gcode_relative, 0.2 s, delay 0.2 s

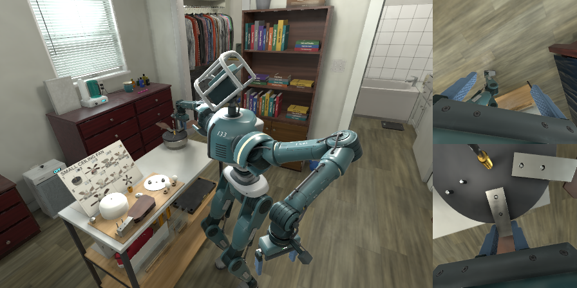R -10 -803 112, -1 0 -100, 45 -89 -1, 26. L 210 528 231, 1 -1 -100, 99 -16 1, 110. Base. Camera 559 822 906, -41 -77 -49, -87 49 -4

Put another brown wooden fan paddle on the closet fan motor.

T1 G91 G1 X0.3 Y-0.2 Z-1.0 A0.0 B0.0 C0.0 S44.3
